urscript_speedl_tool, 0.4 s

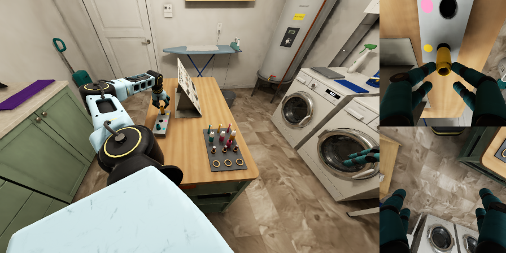R 476 309 121, 0 100 0, -52 0 86, 112, tips 19 -66 131, 19 66 131, -19 66 131, -19 -66 131. L -183 498 688, -2 95 30, -100 0 -5, 21, tips 19 20 131, 19 -17 131, -19 -26 131, -19 26 131. Base. Head 59 45. Camera 596, 0 71 70, 100 0 0

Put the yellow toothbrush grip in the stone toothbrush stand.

speedl(in_tool([0.000, 0.000, 0.000, 0.00, 0.00, 0.00]), a=5) # right
rq_move(0) # right
set_thumb([0.000, 0.000, 0.000]) # right
set_index([0.000, 0.000, 0.000]) # right
set_middle([0.000, 0.000, 0.000]) # right
set_ring([0.000, 0.000, 0.000]) # right
speedl(in_tool([0.009, -0.001, 0.023, 0.00, 0.00, 0.00]), a=5) # left
rq_move(241) # left
set_thumb([0.000, 0.000, 0.000]) # left
set_index([0.000, 0.000, 0.000]) # left
set_middle([0.000, 0.000, 0.000]) # left
set_ring([0.000, 0.000, 0.000]) # left
set_base([0.000, 0.000, 0.000])
set_head([0.00, 0.00])
